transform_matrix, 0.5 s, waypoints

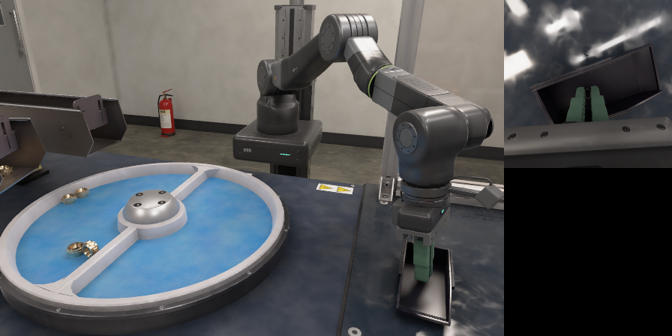R 721 432 846, 8 13 -99, 94 -34 3, 9. Camera 1281 339 1232, -87 -31 -38, -33 94 -1
matrix: 0.336 0.939 0.077 0.721 0.930 -0.344 0.128 0.432 0.146 0.029 -0.989 0.846; gripper: 0.009

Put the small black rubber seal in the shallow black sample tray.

matrix: 0.336 0.939 0.078 0.722 0.930 -0.344 0.129 0.432 0.148 0.030 -0.989 0.842; gripper: 0.007
